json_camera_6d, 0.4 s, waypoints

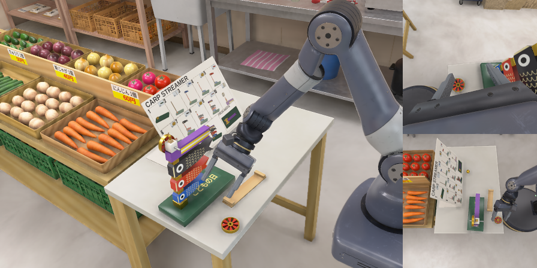R 47 147 1131, -50 86 13, -81 -51 28, 78. Base. Camera 948, -10 -80 -59
{"arm": {"position": [0.047, 0.147, 1.131], "rotation": [-0.306, -0.033, -0.952, -0.812, -0.513, 0.279], "gripper": 0.078}, "base": [0.000, 0.000, 0.000]}

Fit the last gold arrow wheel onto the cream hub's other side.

{"arm": {"position": [0.098, 0.211, 1.177], "rotation": [-0.595, -0.344, -0.726, -0.571, -0.455, 0.683], "gripper": 0.078}, "base": [0.000, 0.000, 0.000]}
